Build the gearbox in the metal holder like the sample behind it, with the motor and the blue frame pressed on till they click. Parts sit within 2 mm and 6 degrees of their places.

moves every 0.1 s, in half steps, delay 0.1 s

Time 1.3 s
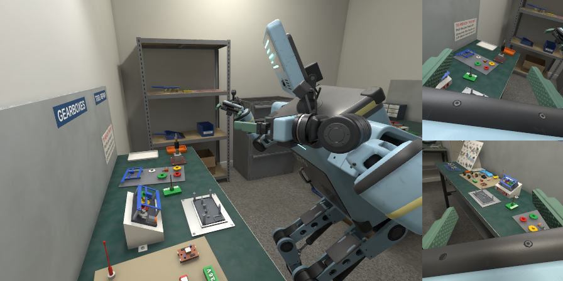C517 R524546527470507405409469526110e584606571 L529530386437506577578506563110e606569296

hold
R500496500 L500496500
R500486500e500486500 L502486500e502484500
R502472500e502474500 L502472500e504472499
R502462500e502462500 L502460500e506456499
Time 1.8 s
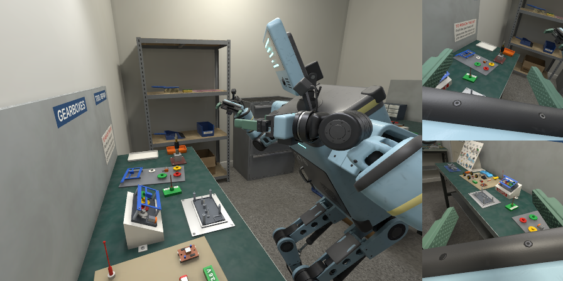C517 R524542527470507405409469526110e584603571 L529525386437506577578506563110e607565296

R500454500500500502500e500454502 L500452500500500502500e510442498
R500444502e497448507 L500446502e514428497
R500448500e499452504 L500450502e510436498
R500454500e500456502 L500452500e508444500
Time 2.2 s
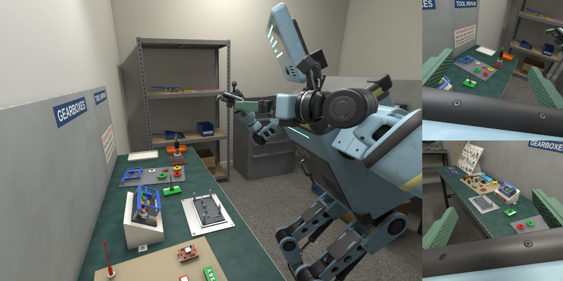C517 R524531527470507405409468526110e584592572 L529514387437506577578507563110e609551296

R500456500e502458500 L500454498e508446500
R502456500e502458500 L500456500e506450501
R502458500e502458500 L502458502e502456502
R500460500e502458500 L502458500e500460502
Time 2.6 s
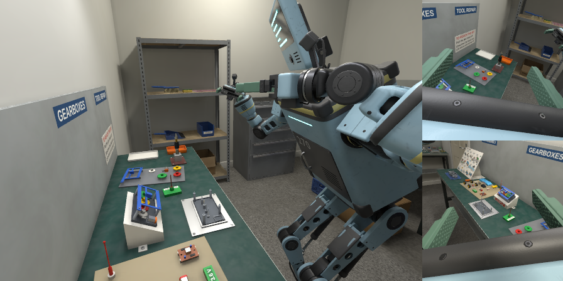C517 R525521527470507405409468526110e584582572 L530504386437505577577507563110e611540296

R500460500e502460498 L500462500e498464502
R500458500e502458498 L500460500e496466503
R500458500e504458497 L500458500e496464503
R500462500e505458497 L500460500e498466502
